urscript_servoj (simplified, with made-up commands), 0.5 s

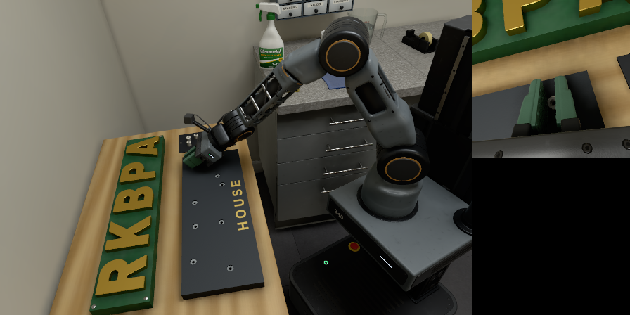R joints 44 26 113 -53 -19 -140, 498 -354 898, 74 -35 -58, -42 -91 1, 13. Torso joints 406. Base. Camera 654 380 1523, -29 -70 -65, -89 45 -9
servoj([0.7669, 0.4455, 1.9762, -0.9314, -0.3325, -2.4407])
rq_move(221)
set_torso([0.406])
set_base([0.000, 0.000, 0.0000])

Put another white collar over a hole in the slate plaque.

servoj([0.7668, 0.4277, 1.9735, -0.9836, -0.3192, -2.3871])
rq_move(194)
set_base([0.000, 0.000, -0.0003])
